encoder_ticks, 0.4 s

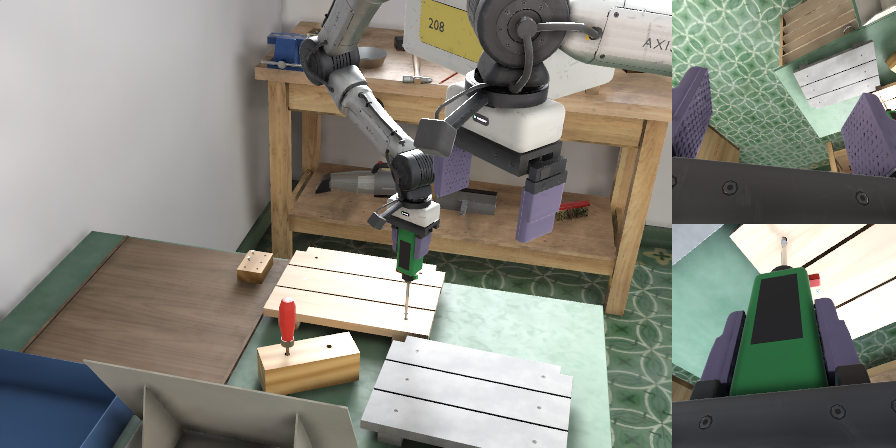R joints -12 46 -83 118 -7 -71 72, -3 -186 224, 0 0 -100, 25 -97 0, 42. L joints 108 71 -97 107 99 -98 37, 461 410 733, 0 0 -100, 0 -100 0, 94. Torso joints 752. Base. Camera 979 855 1088, -53 -69 -50, -80 60 2
1915,2574,1106,3387,1972,1244,2872,42,3282,2854,946,3270,3174,930,2468,94,752,0,0,2048

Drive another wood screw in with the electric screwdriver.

1913,2577,1106,3392,1970,1241,2873,32,3281,2854,946,3271,3174,931,2468,94,752,0,0,2048
